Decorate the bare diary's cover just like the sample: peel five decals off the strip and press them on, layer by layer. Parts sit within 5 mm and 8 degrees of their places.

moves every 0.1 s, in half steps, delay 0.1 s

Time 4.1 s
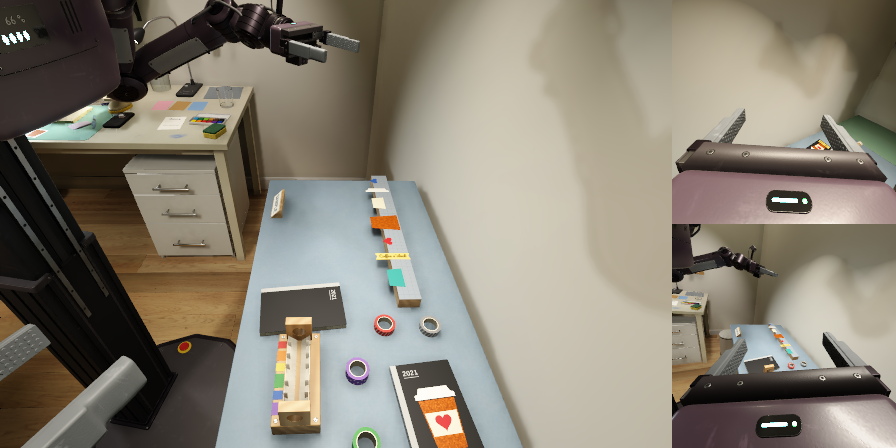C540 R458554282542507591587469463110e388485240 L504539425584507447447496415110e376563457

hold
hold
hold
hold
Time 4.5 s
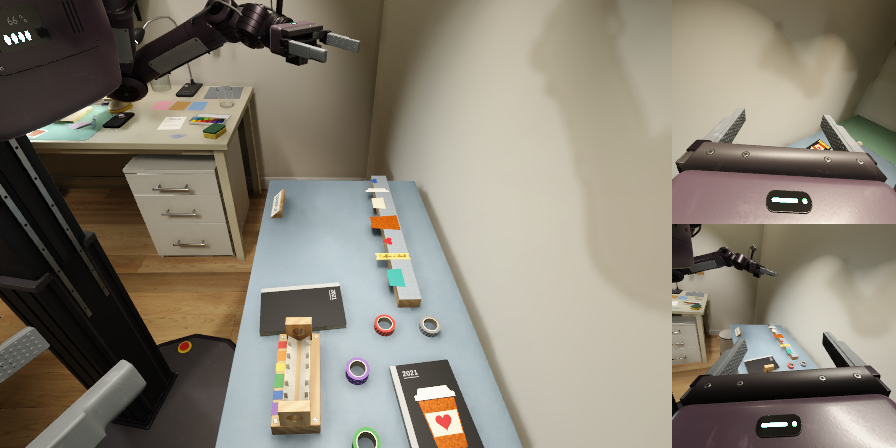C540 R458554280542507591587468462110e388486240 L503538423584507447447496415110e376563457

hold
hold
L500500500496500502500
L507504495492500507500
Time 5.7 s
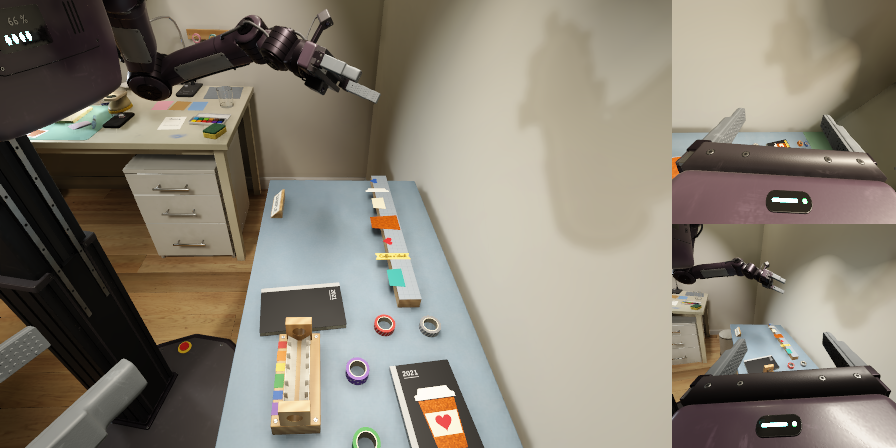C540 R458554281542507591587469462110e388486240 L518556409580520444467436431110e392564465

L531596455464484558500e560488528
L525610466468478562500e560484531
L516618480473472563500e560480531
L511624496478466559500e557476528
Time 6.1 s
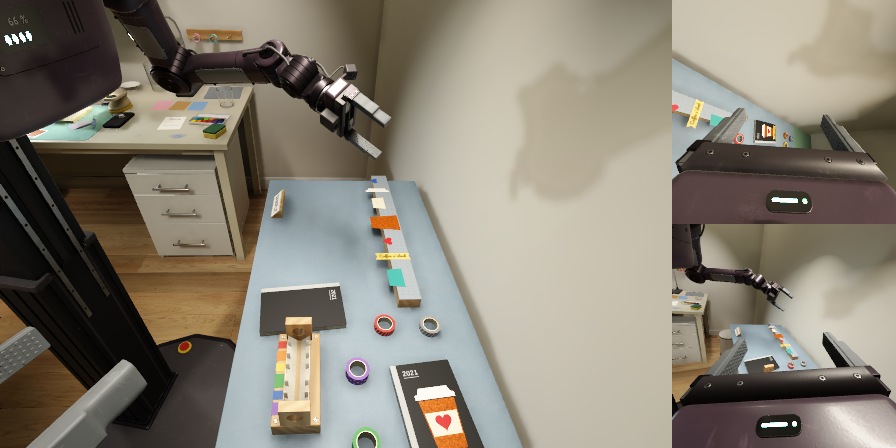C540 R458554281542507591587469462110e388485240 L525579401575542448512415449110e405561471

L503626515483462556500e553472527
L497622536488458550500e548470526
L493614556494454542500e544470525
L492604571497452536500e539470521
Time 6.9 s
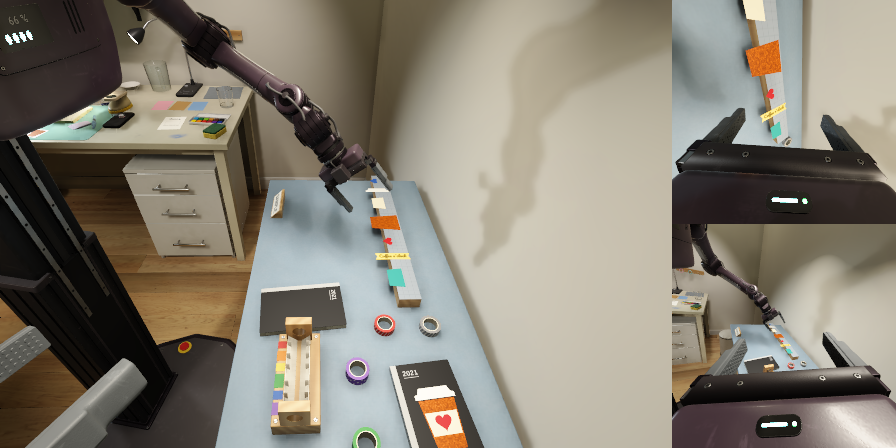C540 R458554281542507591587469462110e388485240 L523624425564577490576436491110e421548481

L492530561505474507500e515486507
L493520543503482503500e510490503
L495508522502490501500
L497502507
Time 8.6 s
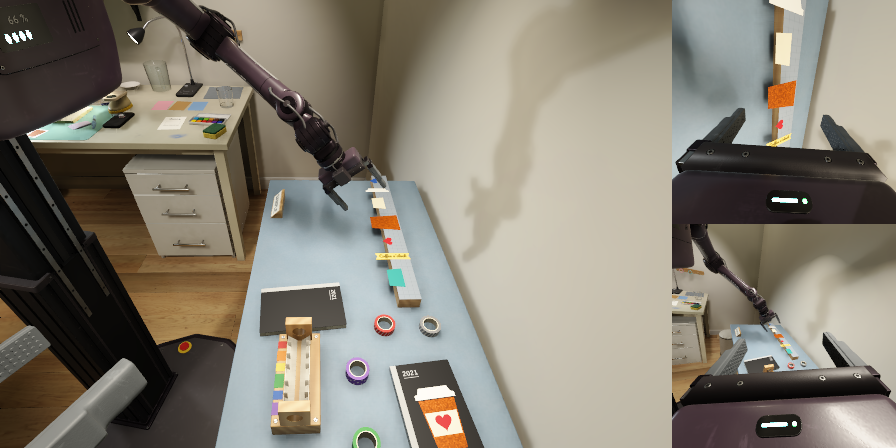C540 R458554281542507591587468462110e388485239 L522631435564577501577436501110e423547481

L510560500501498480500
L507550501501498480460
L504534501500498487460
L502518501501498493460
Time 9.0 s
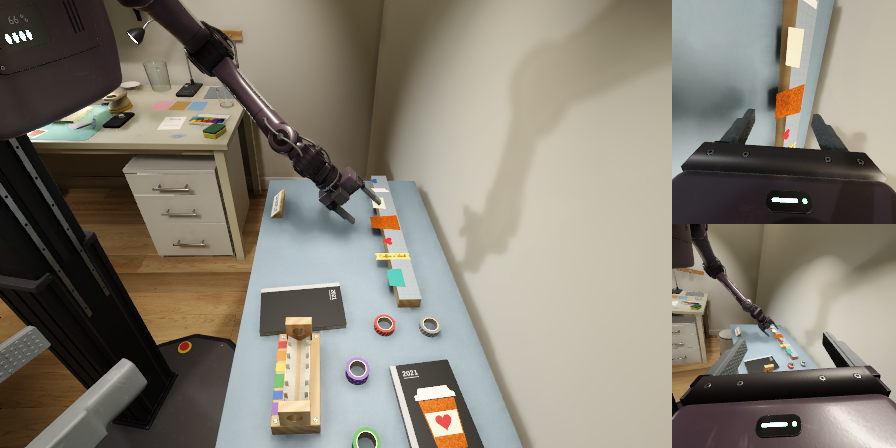C540 R458554281542507591587469462110e388485239 L524643435573568502568427502067e423555475

L500506500500500497468
hold
hold
hold
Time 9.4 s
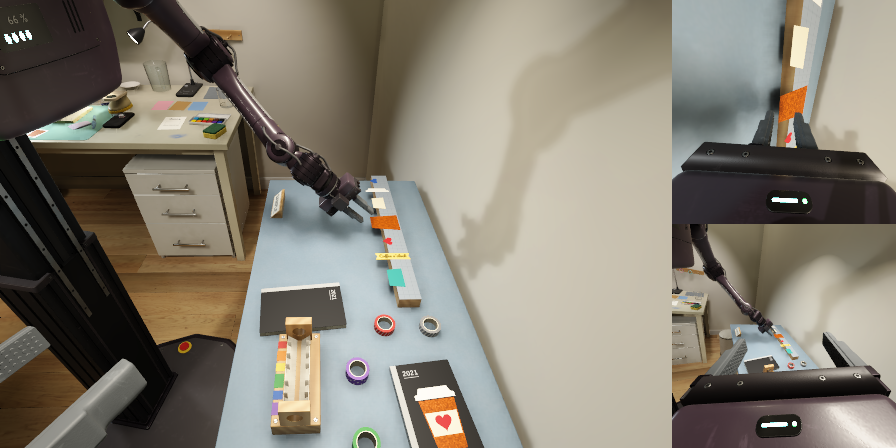C540 R458554281542507591587468462110e388485239 L525645435574567503567426502028e423555474

L504514501500498500500
L513526500
L518530499
L520526504
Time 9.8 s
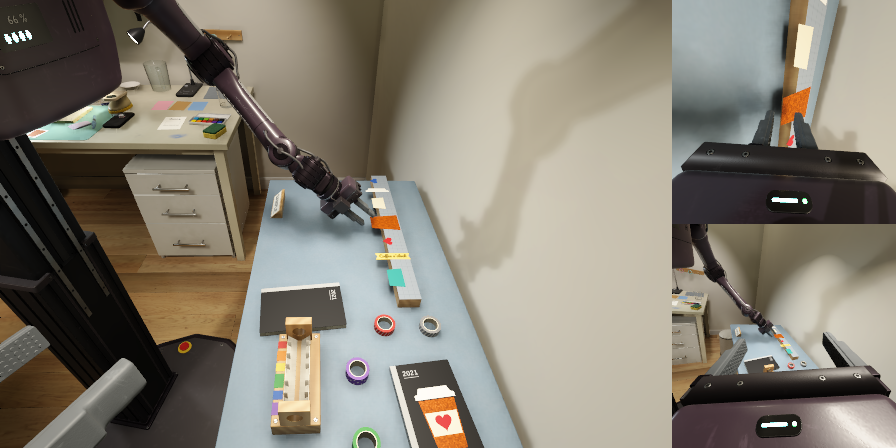C540 R458554281542507591587468462110e388485239 L527648435574567503567426503028e425558470

L520516504
L520504504
L519496502
L516492503
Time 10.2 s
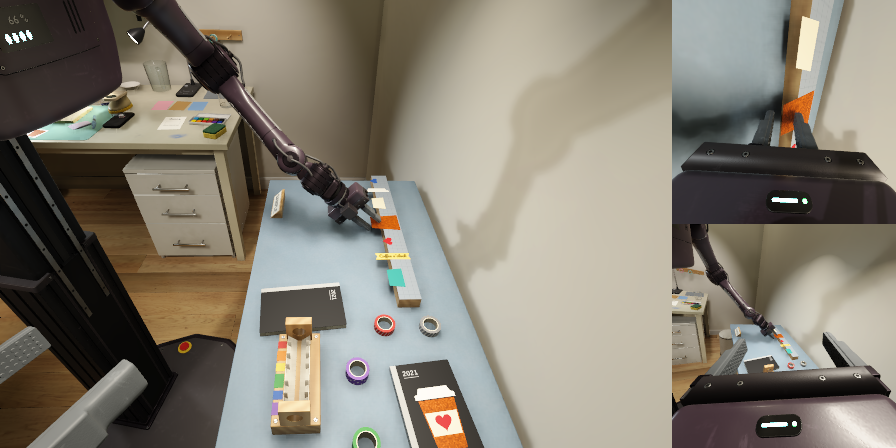C540 R458554281542507591587469462110e388485239 L532651435574567503567426503028e428560467

L509488502
L503484503
L500488503
hold
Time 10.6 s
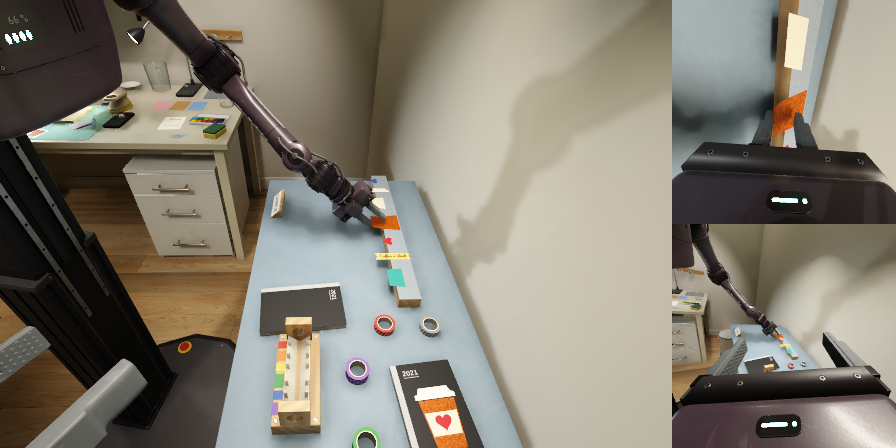C540 R458554281542507591587468462110e388485239 L534649435574567503567426503028e428559468

hold
L497498500500500500472
hold
hold
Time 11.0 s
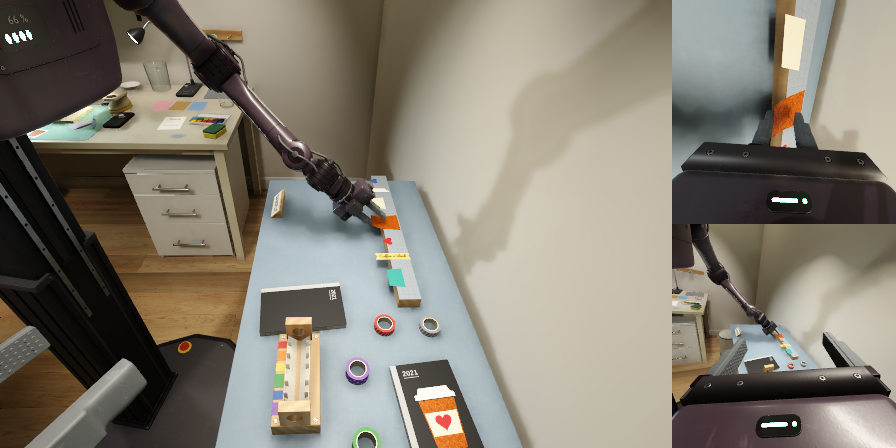C540 R458554281542507591587468462110e388485239 L534649435574567503567426503028e428559468

L499500502
hold
hold
L502496501
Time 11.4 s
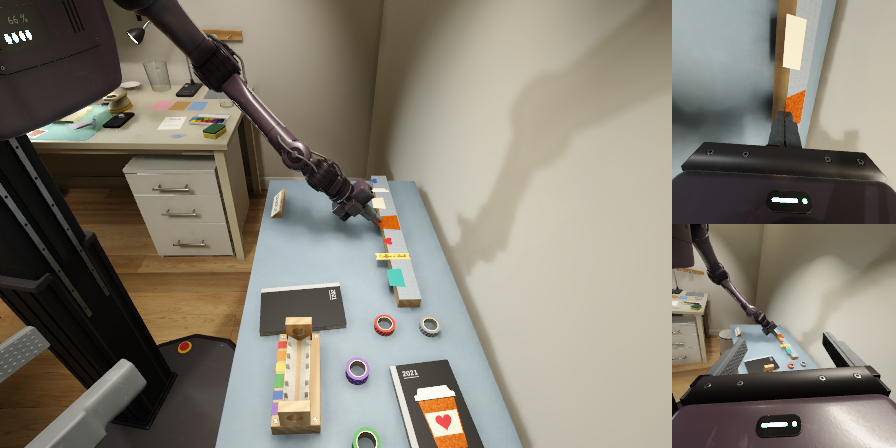C540 R458554281542507591587468462110e388485239 L534649435574567503567426503000e428559468

L506484502
L509472502500500503500
L509466502501500506500
L506464502499500507500
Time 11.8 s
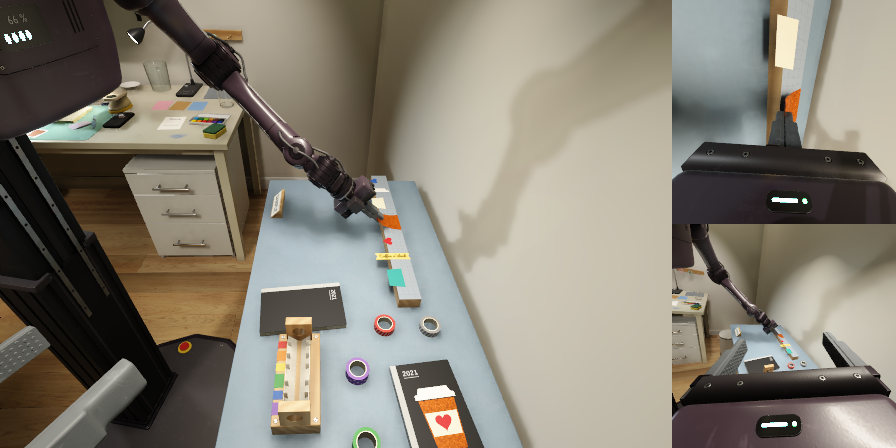C540 R458554281542507591587469462110e388485239 L535645435573568503568427503000e428557470

L496460502498500512500
L483454502499500514500
L469440500499500520500
L457430499497500526500
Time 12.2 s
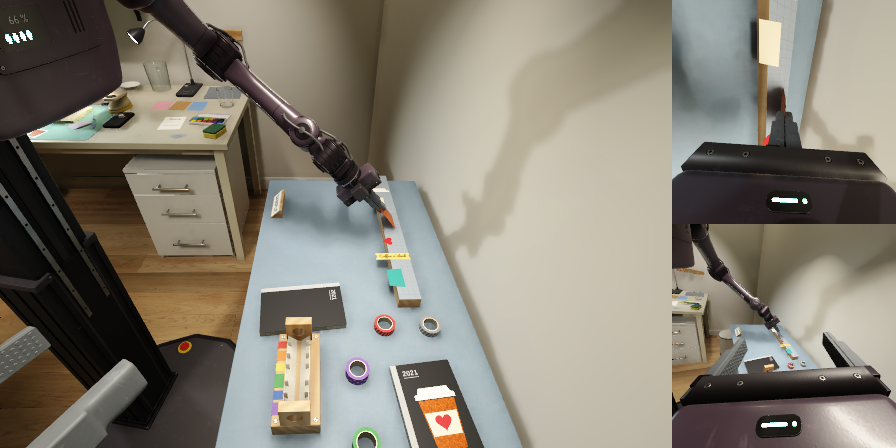C540 R458554281542507591587469462110e388485239 L533635435566575503575434503000e427552476

L453426498497500529500
L454430499499500527500
L463442501500500523500
L473460501500500516500e516494500
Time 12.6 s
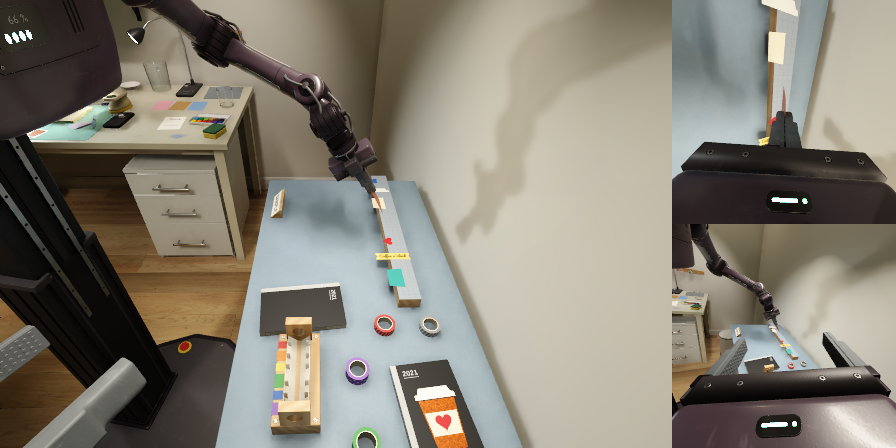C540 R458554281542507591587468462110e388485239 L524620434551586502586449504000e427547480

L486480501500500510500
hold
hold
hold
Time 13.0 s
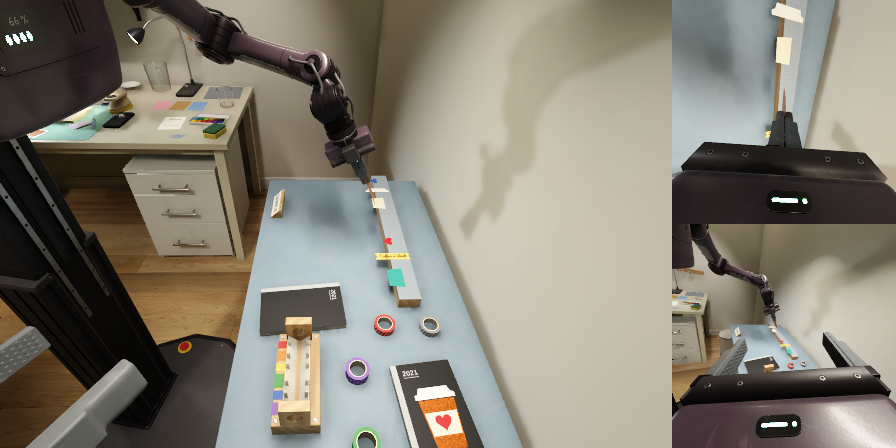C540 R458554281542507591587469462110e388485240 L522616434545589502589455504000e429547480

L488502483
L476506460500498500500
L465508438500496500500
L458510422
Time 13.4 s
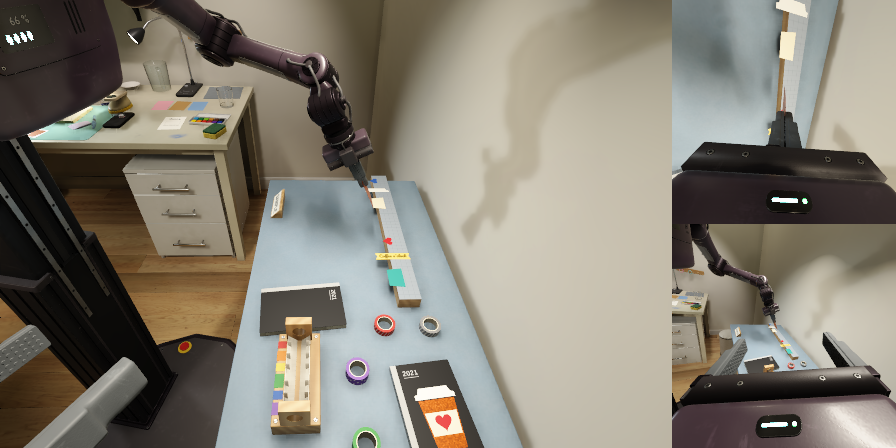C540 R458554281542507591587468462110e388485240 L519617429545589503589455505000e428550477

L452512413500498500500
L451514411499496502500
L452514413499496502500
L454514411499496502500
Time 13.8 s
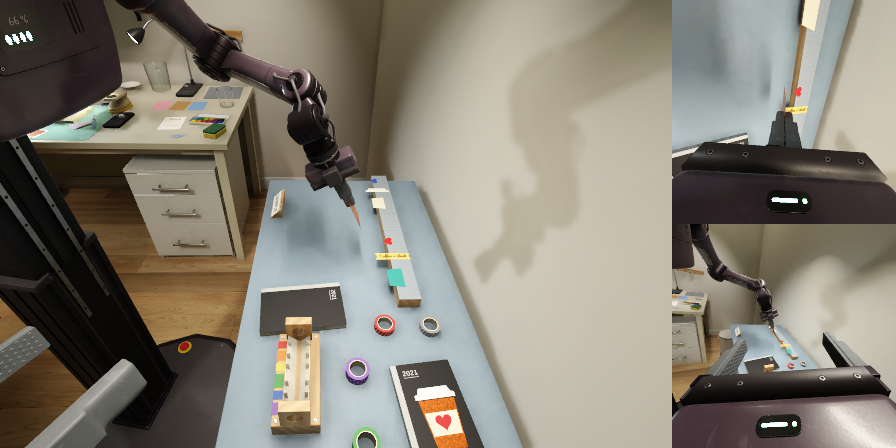C540 R458554281542507591587468462110e388485240 L510620412544590503589455507000e428556472

L454514411
L452514413500496500500
L453516415
L454522420500498503500
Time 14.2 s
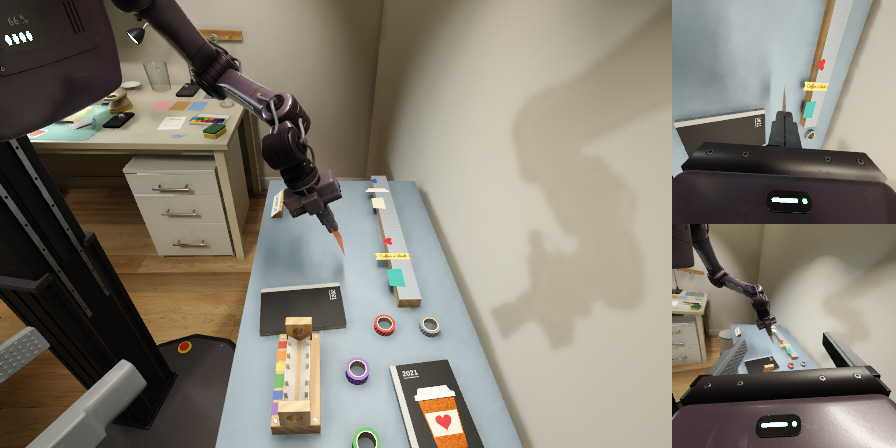C540 R458554281542507591587468462110e388485240 L499623389544590505589456510000e430564460

L459530423499498502500
L461534430500498500500
L465538438500498500500
L467538442499498502500
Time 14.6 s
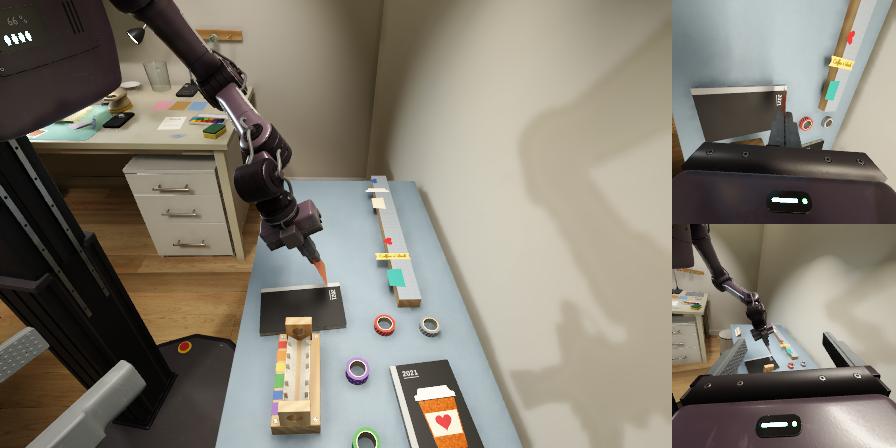C540 R458554281542507591587468462110e388485240 L490630373543590506589457511000e437566450

L474532453
L481522469
L489510486
L494504495
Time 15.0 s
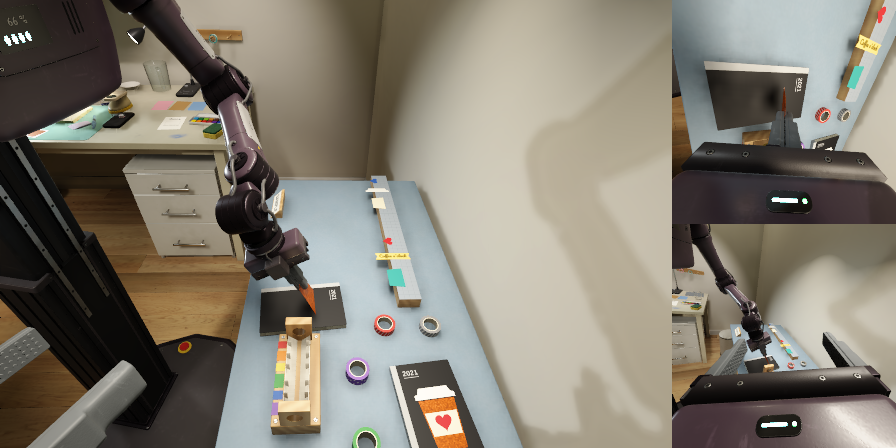C540 R458554280542507591587469462110e388485240 L486637363542590506590457512000e439566444

hold
hold
hold
L498512506
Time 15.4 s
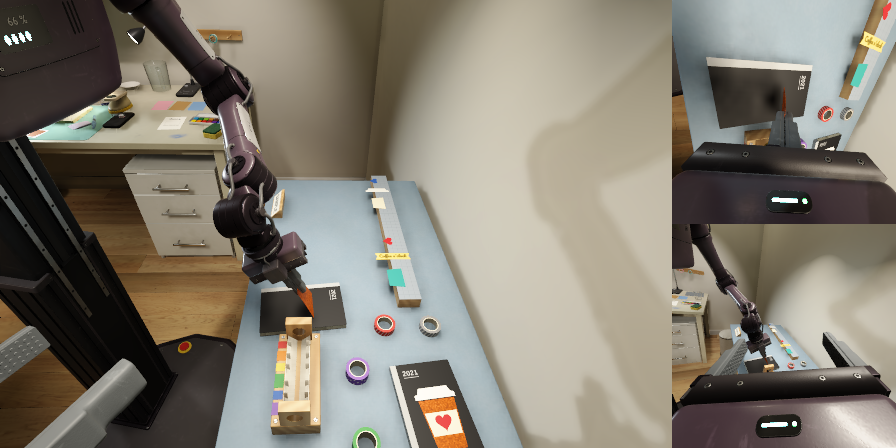C540 R458554281542507591587469462110e388485240 L485637363542590506590457512000e440566444

L495524509499498502500
L488526508
L479520501499500504500
L476518498499500514500
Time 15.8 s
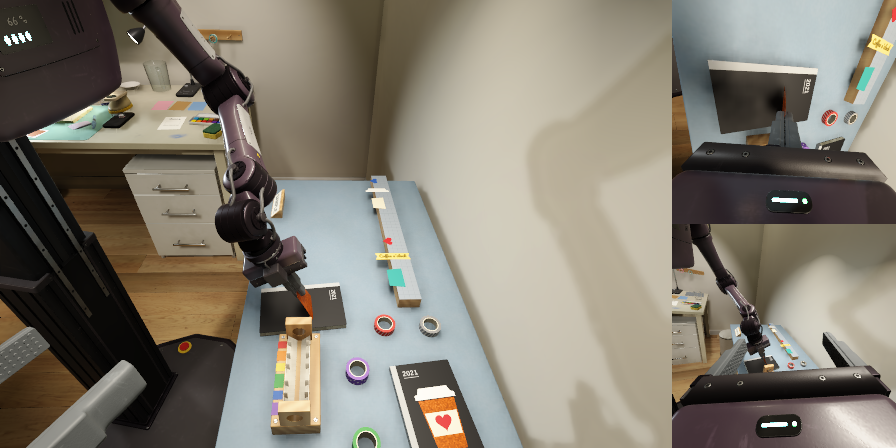C540 R458554281542507591587468462110e388485240 L484642364541591506590458513000e440566444

L477520497496500525500
L480522499495500529500
L483522502496500530500
L487520503496500530500e469520449
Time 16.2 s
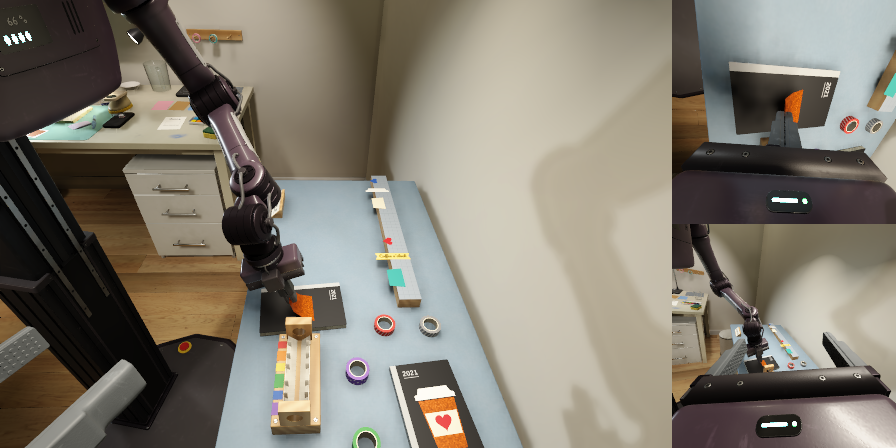C540 R458554281542507591587468462110e388485240 L479646363524597503596476514000e429573437

L490522502495500529500
L494520501496500525500
L494516501498500519500
L496508502500500510500
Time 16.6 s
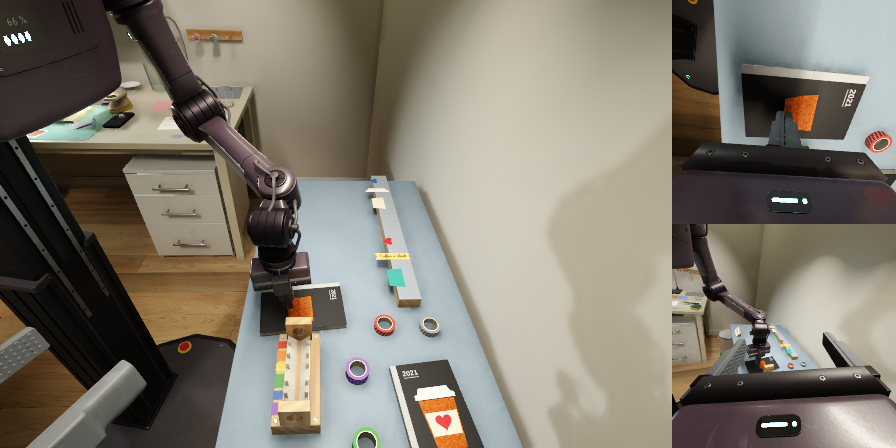C540 R458554281542507591587469462110e388485240 L478651363503600500599497514000e426575428

L496502502
L499500502500500500500
hold
hold
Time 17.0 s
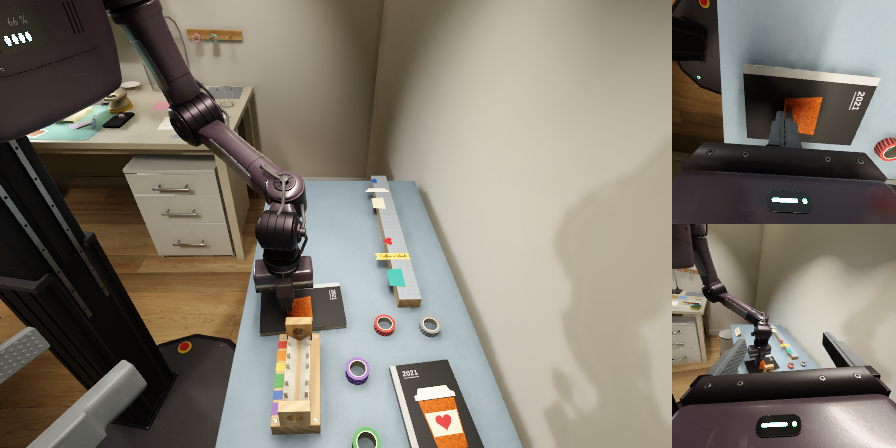C540 R458554281542507591587468462110e388485240 L477652363500600500599500514000e426575427

hold
hold
hold
hold
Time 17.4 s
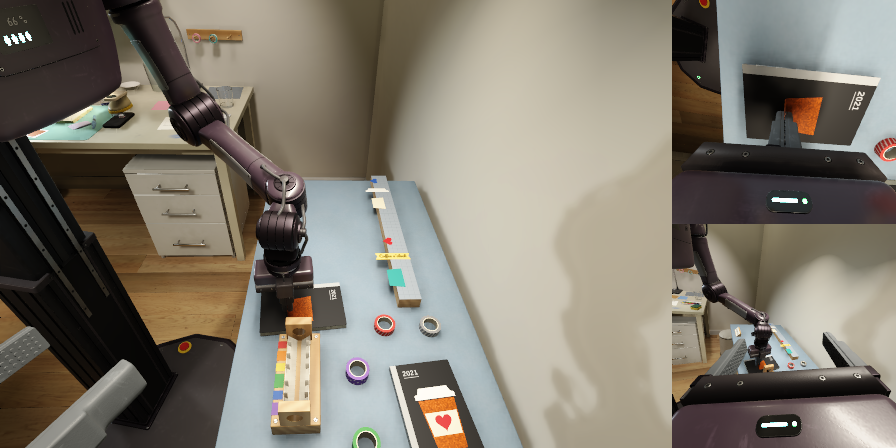C540 R458554281542507591587468462110e388485240 L477652363500600500599500514000e426575427

L499498504
hold
hold
hold
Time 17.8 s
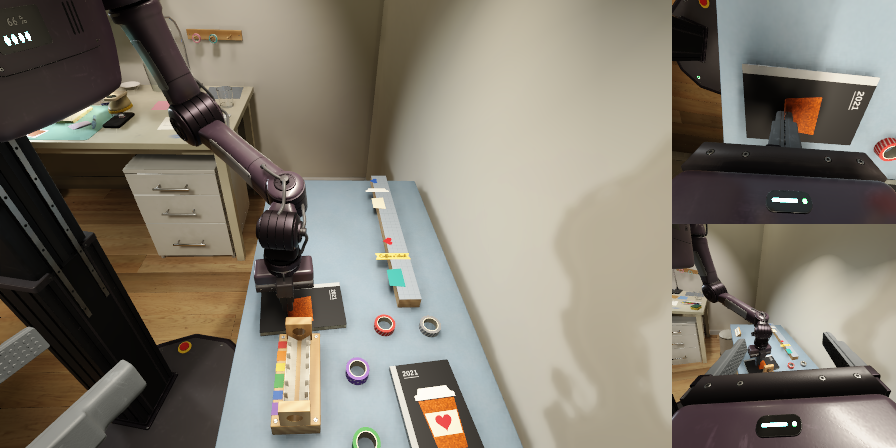C540 R458554280542507591587468462110e388485240 L477652363500600500599500514000e426575427

L499502502
L499504502500500500510
L499504502500500500507
L500506503499500502500
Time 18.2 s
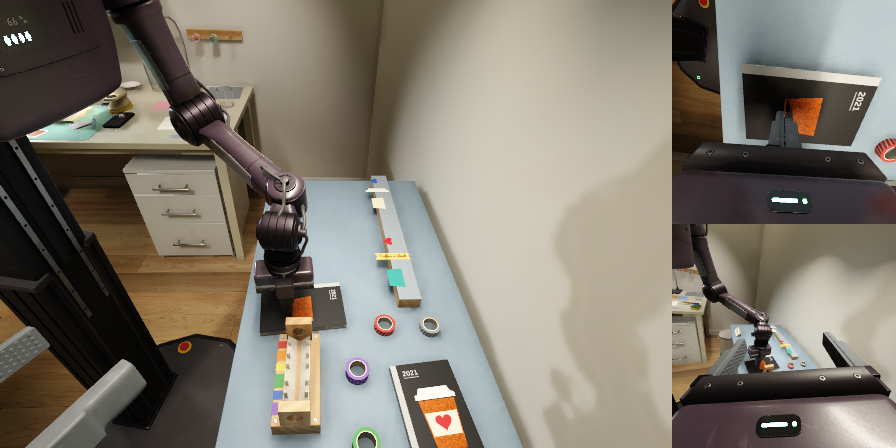C540 R458554281542507591587468462110e388485240 L477653363500600500599500514000e426575427

L500510503498500506500
L499514502500500510512
L493516502500500510500
L492514501498500506514
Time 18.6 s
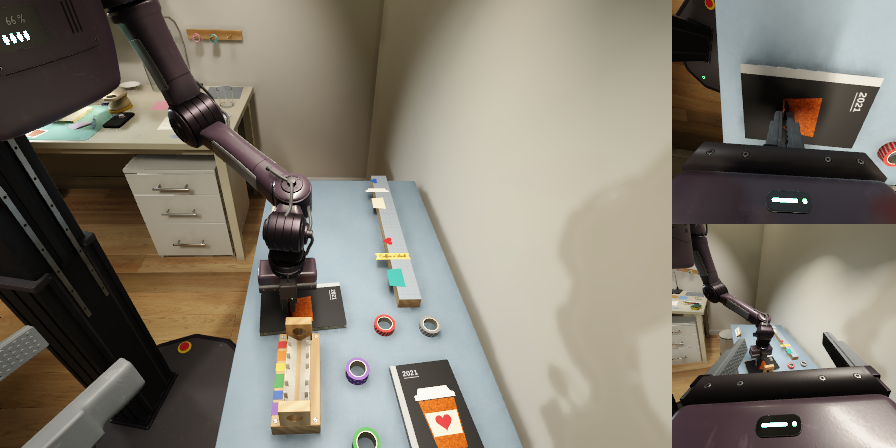C540 R458554281542507591587468462110e388485240 L478653363495600500599505514004e427574424

L489514501
L487510503499500502512
L486508501
L487508503500500503507
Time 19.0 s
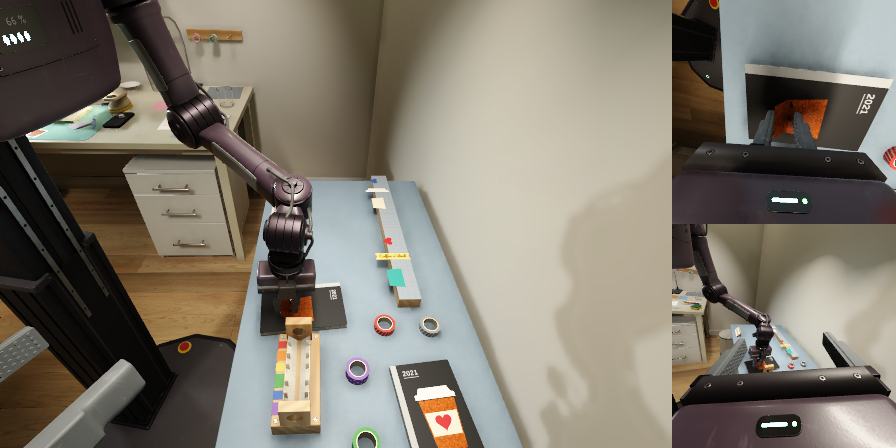C540 R458554281542507591587468462110e388485240 L477654362494600499599506514027e427575424

L485508503
L487508503
hold
L486508501
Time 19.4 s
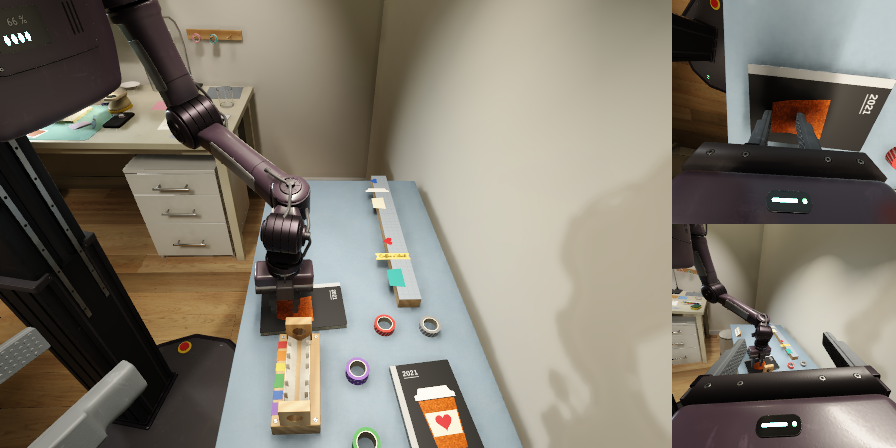C540 R458554281542507591587469462110e388485240 L476654362494600499599506514034e426575424

hold
hold
hold
hold
L489496501500500503495
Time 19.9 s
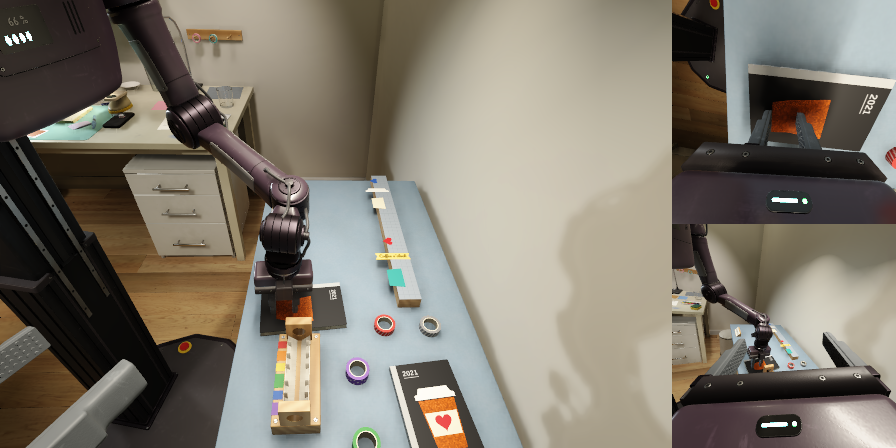C540 R458554281542507591587469462110e388485240 L475654362495600499599505514034e426575424

L492488501
L507488495500500497500
L518496491501500493500
L522500492500500490500
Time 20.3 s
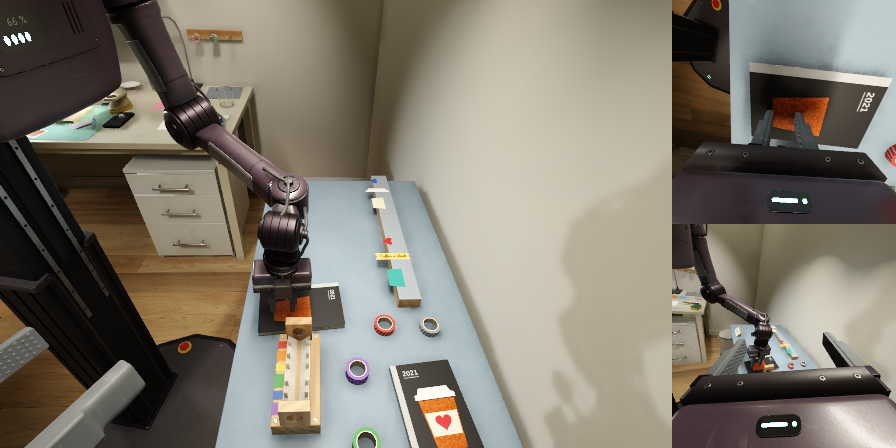C540 R458554280542507591587468462110e388485240 L476652361496600499599504514029e426575424

L517500495501498493500
L507508498
L500516500
L497520500
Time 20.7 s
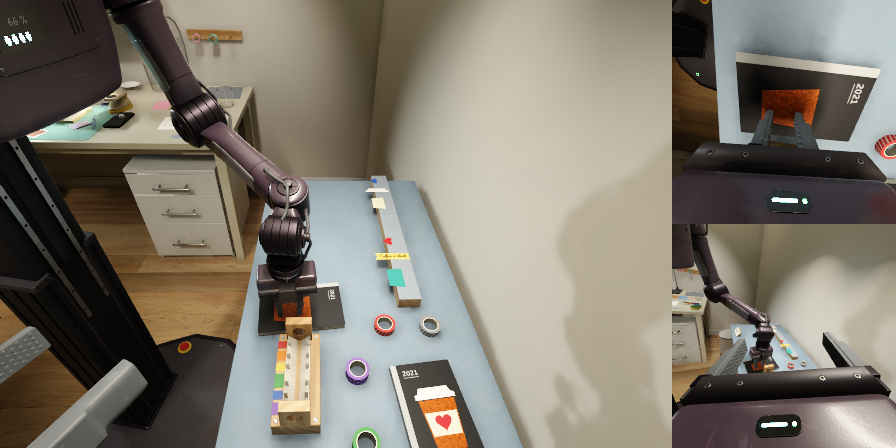C540 R458554281542507591587468462110e388485240 L479653360500600500599500515029e428574424

L497522500
L496524502
L497522503
L497508503500500500500
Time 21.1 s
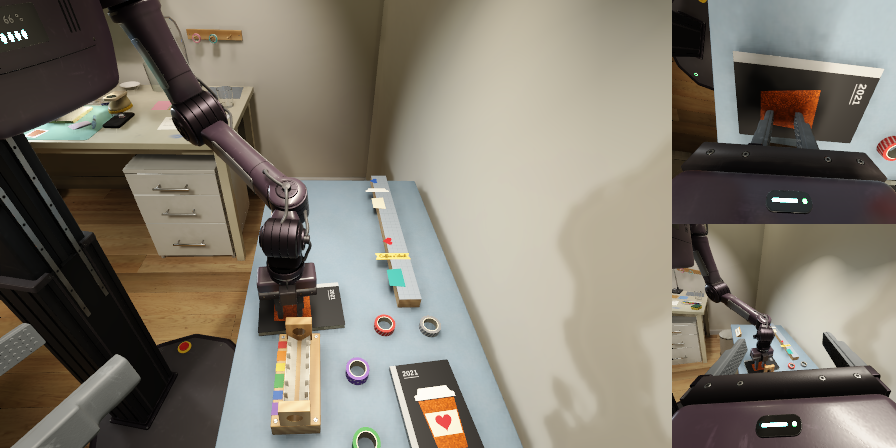C540 R457554281542507591587468462110e388486240 L479654360500600500599500515029e430573424

L497494507
L493488525
L490488541
L490500535
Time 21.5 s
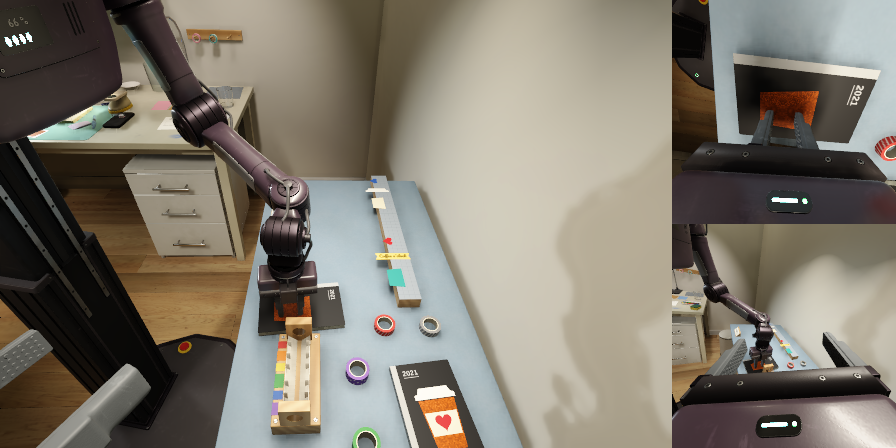C540 R459555280542507591587469462110e388485240 L479653363500600500599500515029e426575428

L495512516
L499522502
L501522498
L501524498
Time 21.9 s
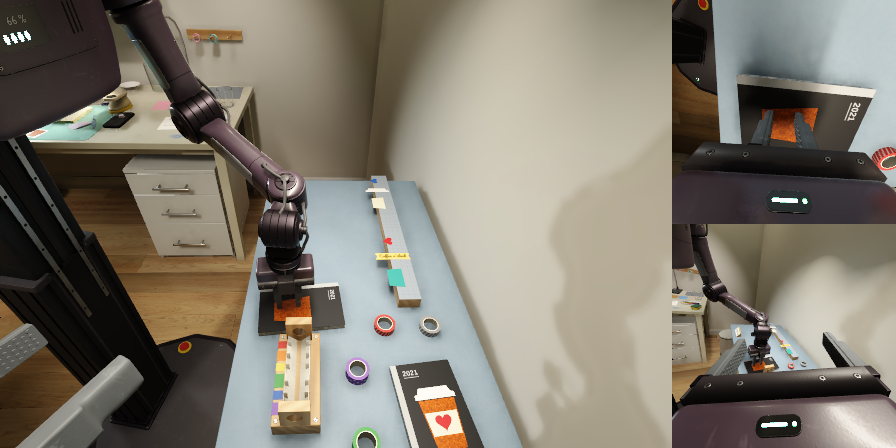C540 R457554281542507591587468462110e388485240 L478654366500600500599500515030e427574429

L501522498
L500508500
L504494501
L520488504
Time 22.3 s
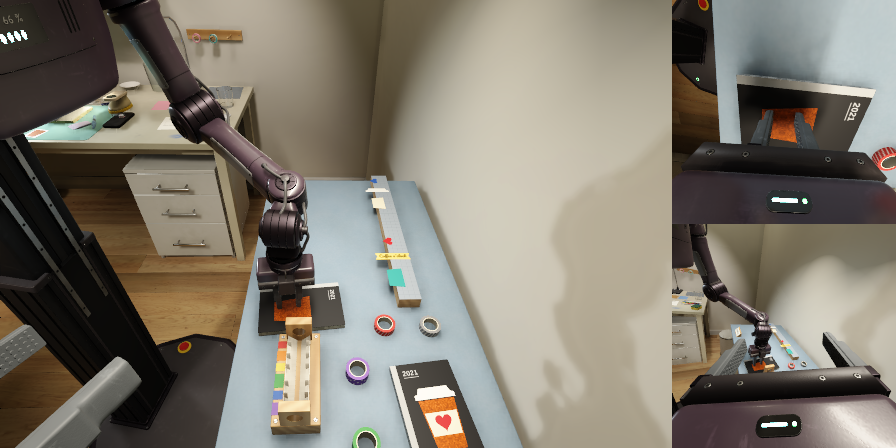C540 R458554281542507591587469462110e388486240 L478654366500600500599500515029e426575428

L529488508
L518500509
L503512505
L500520503
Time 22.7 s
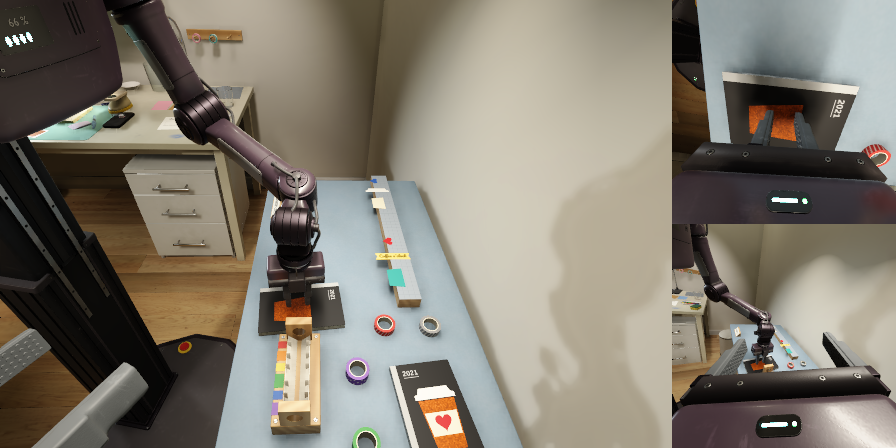C540 R458554280542507591587468462110e388485240 L483654367500600500599500515029e429574428

L500522503
L500524503
L500522503
L499508504
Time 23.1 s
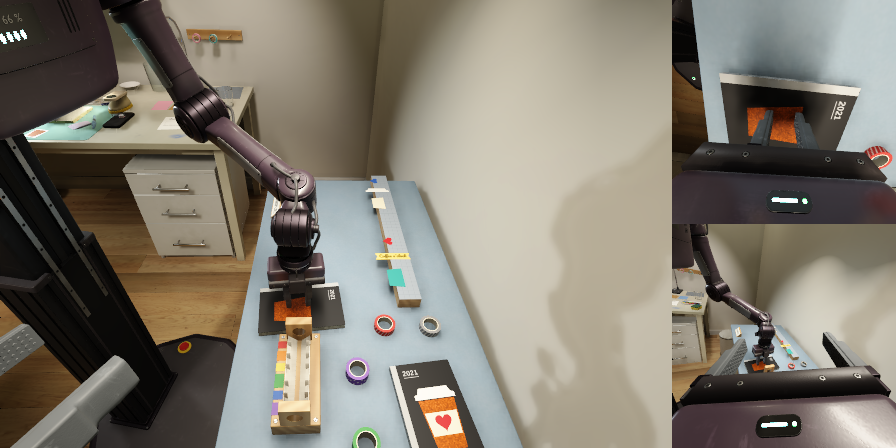C540 R457554281542507591587468462110e388486240 L483654367500600500599500515030e430573427

L500494500
L502488476
L504488454
L499500466
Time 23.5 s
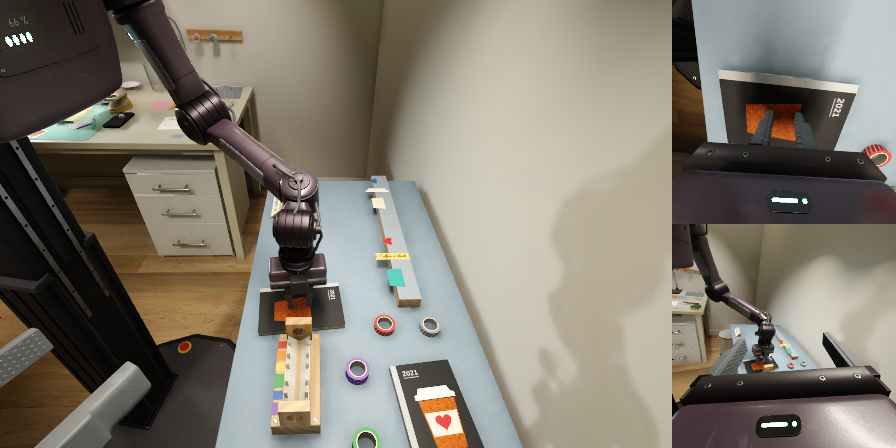C540 R459554281542507591587469462110e388485240 L484653363500600500599500515029e431573424

L497512487
L499520502
L501522506
L499524504
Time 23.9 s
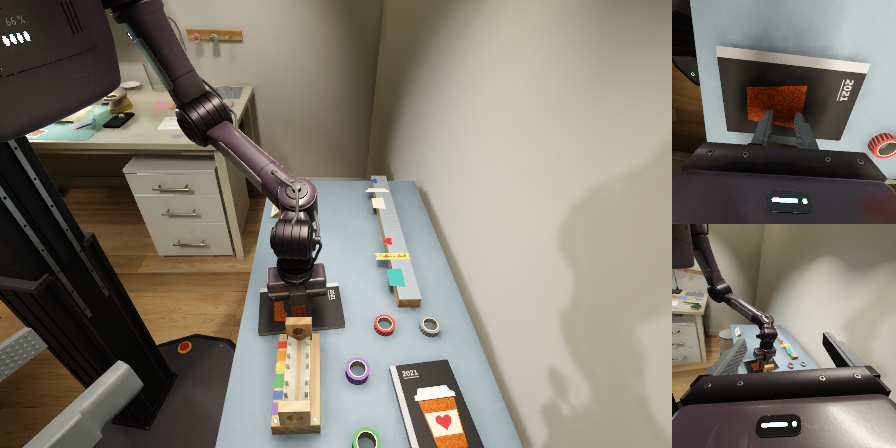C540 R457554280542507591587468462110e388485240 L484654360500600500599500515030e432573423

hold
hold
hold
L498506506
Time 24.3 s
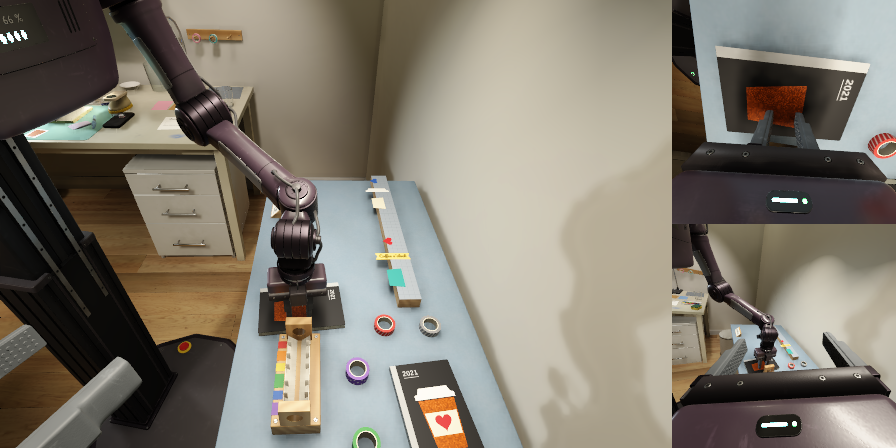C540 R457554281542507591587468462110e388486240 L484654360500600500599500515030e433572422

L499486507
L500466513500500497500
L501452524499502492500
L504450552500502487500
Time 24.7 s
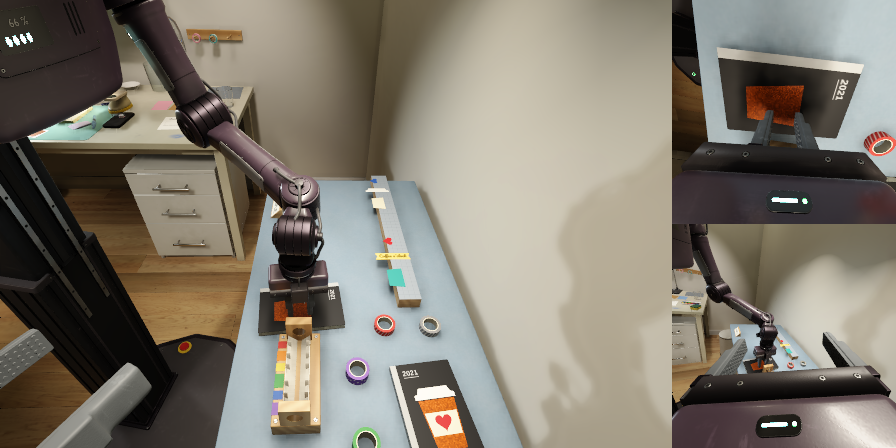C540 R459555280542507591587469462110e388485240 L485650361501600500599499514029e429574425

L512450577502502481500
L518452589503502477500
L521454592502502476500
L526458593502502476500
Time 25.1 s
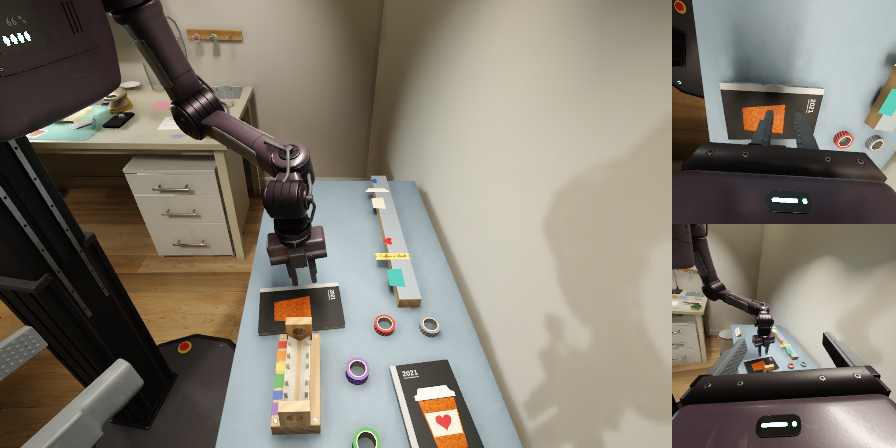C540 R458554281542507591587468462110e388485240 L487639377516599501598484513029e423573442

L528464592502504476487
L534476592502504476500
L540486594503502477500
L544494595503502477500
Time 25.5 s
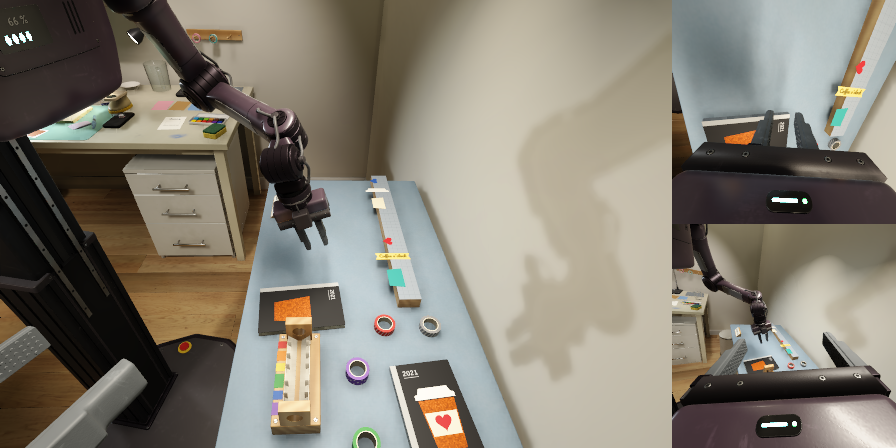C540 R458554281542507591587468462110e388485240 L495632397534594502593466510029e424562466

L548500593502502476500
L548502593500502477500
L547502592500502477500
L547506592502502476500
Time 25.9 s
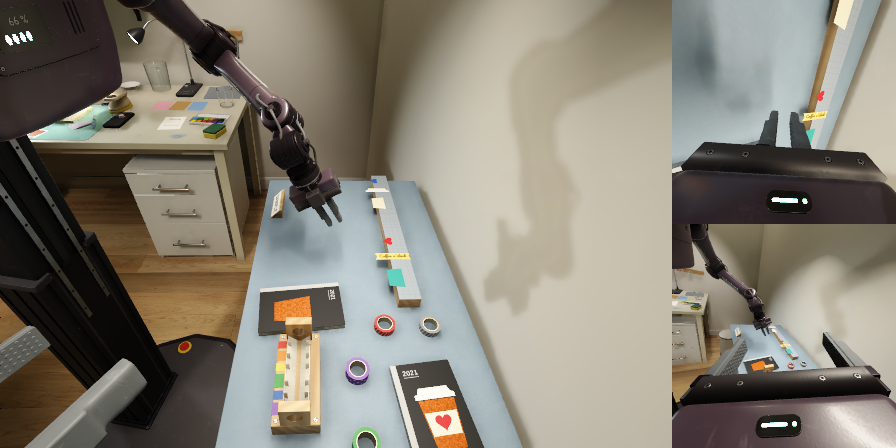C540 R458554281542507591587469462110e388485240 L505632418550587503586450508016e425547481

L547510592503502477500
L543514584501502480500
L540520578501502483500
L536526573503502484500
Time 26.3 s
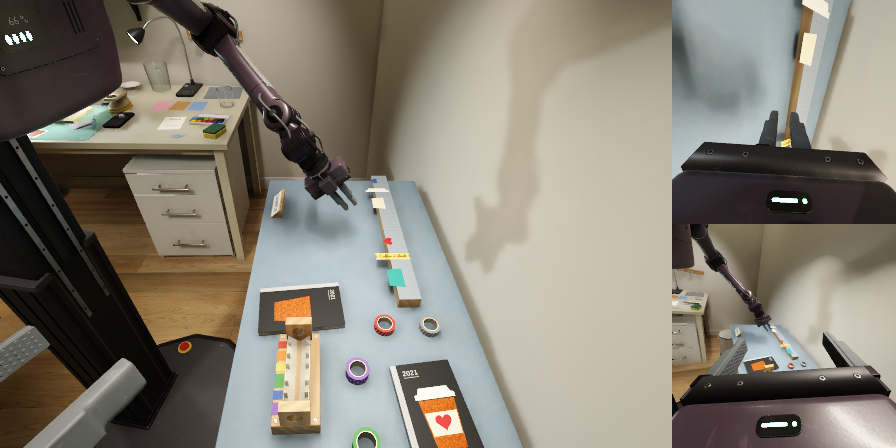C540 R458554281542507591587468462110e388485240 L515635437563578503578437506016e424542485

L534530569503502484500
L534532566501502486500
L531532564500502487500
L524526550500500490500
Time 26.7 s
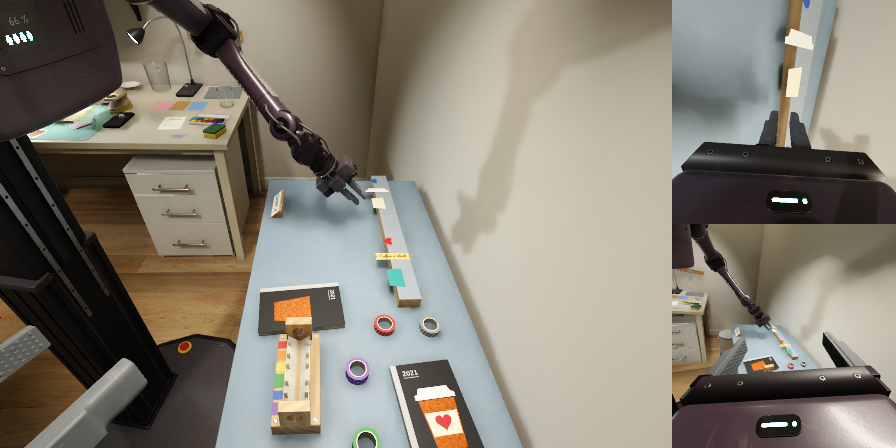C540 R458554281542507591587468462110e388485240 L523642452571570503570429504016e424545483

L515516535501500493500
L508508519
hold
hold
